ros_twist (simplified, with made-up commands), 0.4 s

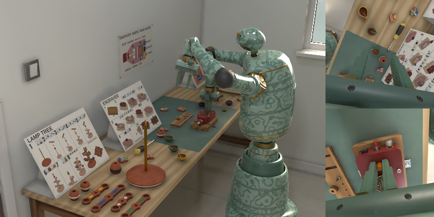R 353 -79 85, 1 0 -100, -96 26 -1, 11. L 455 333 375, 20 18 -96, 98 -1 20, 43. Base. Camera 117 2371 1079, 20 -91 -38, -98 -21 1

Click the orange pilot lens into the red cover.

right_twist: {linear: {x: 0.000, y: 0.000, z: 0.027}, angular: {x: 0.00, y: 0.00, z: 0.00}}
right_gripper: {position: 0.008}
left_twist: {linear: {x: 0.000, y: 0.000, z: 0.000}, angular: {x: 0.00, y: 0.00, z: 0.00}}
left_gripper: {position: 0.043}
cmd_vel: {linear: {x: 0.000, y: 0.000}, angular: {z: 0.000}}
